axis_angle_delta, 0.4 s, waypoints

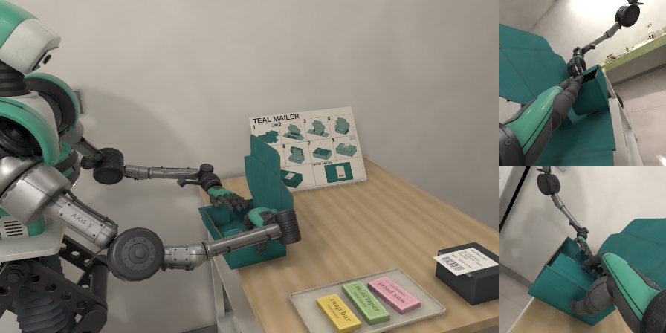R 524 -57 63, -3 47 -88, -5 88 47, 68, tips 15 8 124, 21 90 125, 4 92 125, -12 87 122, -28 89 109. L 486 167 7, -1 -60 -80, -28 77 -57, 30, tips 56 -104 74, 26 -144 97, 4 -153 102, -18 -145 98, -40 -124 84. Base. Camera 271 -985 624, 25 91 -35, 96 -28 -5

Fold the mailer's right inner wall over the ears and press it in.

right position: 0.5 -0.1 -1.5; rotation: -1.00 -0.03 -0.04 10.5; gripper: 5.4; thumb: 0.0 0.7 0.0; index: 0.0 -0.7 0.0; middle: 0.0 -0.6 0.0; ring: 0.0 -0.5 0.0; little: 0.0 -0.3 0.0
left position: -0.3 0.0 -1.0; rotation: 0.17 0.99 0.01 2.1; gripper: 3.0; thumb: 0.1 0.1 0.1; index: 0.0 0.0 0.0; ring: 0.0 0.0 0.0; little: -0.1 0.6 0.6
base: 0.0 0.0 0.0
